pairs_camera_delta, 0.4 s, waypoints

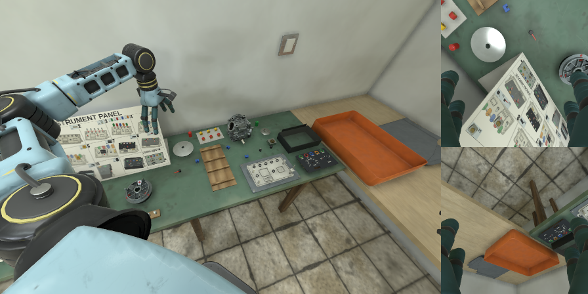R 482 169 280, 17 40 90, -85 -39 34, 112, tips 19 -66 131, 19 66 131, -19 66 131, -19 -66 131. L -234 -108 634, 0 66 75, -27 72 -64, 112, tips 19 66 131, 19 -66 131, -19 -66 131, -19 66 131. Base. Head 31 49. Camera 1460, 0 -66 -75

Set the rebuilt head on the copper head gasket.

R: position x=-1 y=+0 z=-1 rotation rx=+0.2 ry=+0.1 rz=-0.2 thumb thumb_x=+0 thumb_y=+0 thumb_z=+0 index index_x=+0 index_y=+0 index_z=+0 middle middle_x=+0 middle_y=+0 middle_z=+0 ring ring_x=+0 ring_y=+0 ring_z=+0 | L: position x=+0 y=+2 z=-1 rotation rx=+0.1 ry=-0.1 rz=-0.4 grip=-1 index index_x=+0 index_y=+0 index_z=+0 middle middle_x=+0 middle_y=+1 middle_z=+1 ring ring_x=+0 ring_y=+0 ring_z=+0 | base forward=+7 left=-7 turn_left=-4.2
